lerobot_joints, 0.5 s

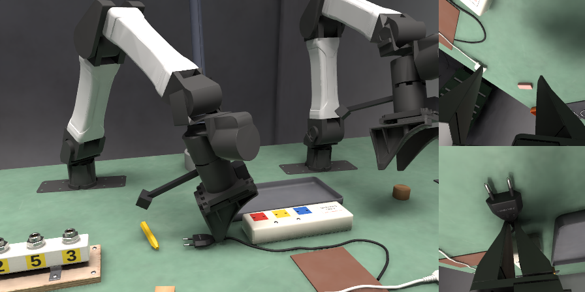R joints 39 27 95 45 73 -50, 369 -30 15, -1 37 -93, -100 -2 1, 7. L joints -10 -12 118 49 82 22, 343 312 116, 43 -6 -90, -45 85 -27, 75. Camera 964 -137 385, -93 17 -32, 18 98 0
{"right_j1.pos": 38.6, "right_j2.pos": 27.2, "right_j3.pos": 94.7, "right_j4.pos": 44.7, "right_j5.pos": 72.8, "right_j6.pos": -50.4, "right_grip.pos": 10, "left_j1.pos": -10.4, "left_j2.pos": -11.7, "left_j3.pos": 118.2, "left_j4.pos": 49.2, "left_j5.pos": 82.3, "left_j6.pos": 22.1, "left_grip.pos": 100}

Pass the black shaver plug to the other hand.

{"right_j1.pos": 37.3, "right_j2.pos": 23.9, "right_j3.pos": 94.7, "right_j4.pos": 45.5, "right_j5.pos": 68.1, "right_j6.pos": -45.1, "right_grip.pos": 0, "left_j1.pos": -8.9, "left_j2.pos": -9.3, "left_j3.pos": 116.0, "left_j4.pos": 52.5, "left_j5.pos": 77.5, "left_j6.pos": 14.2, "left_grip.pos": 100}
